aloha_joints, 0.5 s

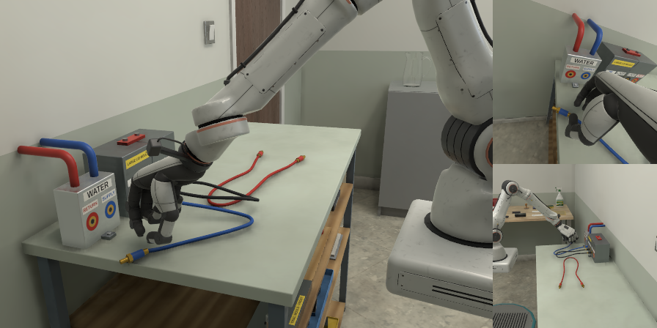R joints -35 21 113 -70 28 107, 615 316 32, 9 26 -96, 94 -34 0, 9, tips 24 45 155, 25 88 157, 9 62 105, -14 57 94, -31 55 85. Torso joints 490. Base. Camera 82 892 442, 45 -83 -32, -88 -47 -2
[-0.604, 0.367, 1.975, -1.219, 0.485, 1.863, 0.07, 0.024, 0.045, 0.155, 0.025, 0.088, 0.157, 0.009, 0.062, 0.105, -0.014, 0.057, 0.094, -0.031, 0.055, 0.085, 0.490, 0.000, 0.000, 0.000]

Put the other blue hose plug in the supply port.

[-0.629, 0.453, 1.938, -1.321, 0.480, 1.997, 0.01, 0.024, 0.049, 0.155, 0.025, 0.082, 0.157, 0.009, 0.062, 0.105, -0.014, 0.058, 0.093, -0.030, 0.055, 0.085, 0.490, 0.000, 0.000, 0.000]
